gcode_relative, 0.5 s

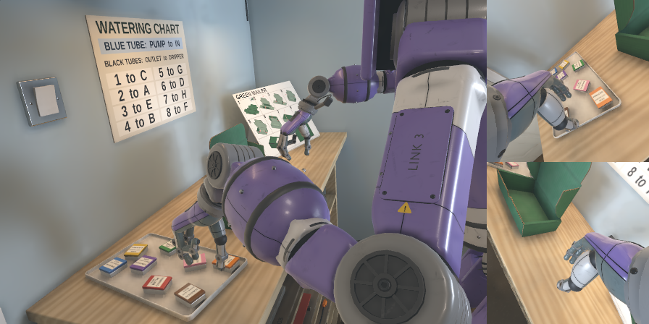R 390 -377 906, -8 -4 -100, 86 50 -9, 46, tips 15 16 125, 24 77 125, 6 77 125, -10 41 66. L 418 215 885, 0 0 -100, -99 17 0, 50, tips 15 -14 124, 23 -79 125, 6 -79 126, -10 -40 67. Base. Camera 100 700 1241, 39 -87 -30, -92 -38 -11

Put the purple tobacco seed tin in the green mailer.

T1 G91 G1 X0.0 Y0.0 Z0.0 A0.0 B0.0 C0.0 S46.1
T2 G91 G1 X116.4 Y-12.4 Z-4.9 A0.0 B-0.2 C4.2 S50.0
